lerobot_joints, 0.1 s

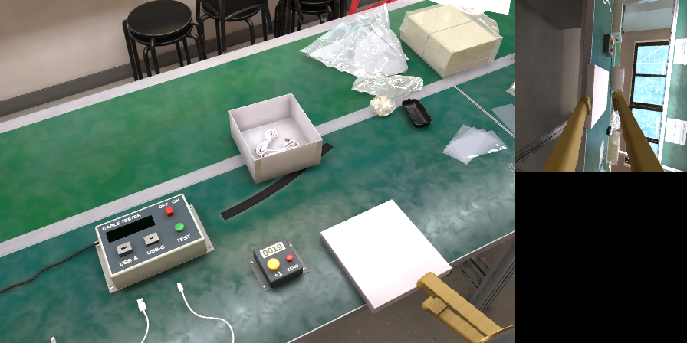R joints 6 49 101 71 81 109, 854 217 65, -11 95 -29, -21 27 94, 58. Camera 363 -54 994, 26 60 -76, 90 -43 -3
{"j1.pos": 5.6, "j2.pos": 48.7, "j3.pos": 101.4, "j4.pos": 70.9, "j5.pos": 81.2, "j6.pos": 109.5, "grip.pos": 42}

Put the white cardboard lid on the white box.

{"j1.pos": 6.4, "j2.pos": 52.9, "j3.pos": 103.4, "j4.pos": 77.8, "j5.pos": 84.4, "j6.pos": 111.4, "grip.pos": 42}
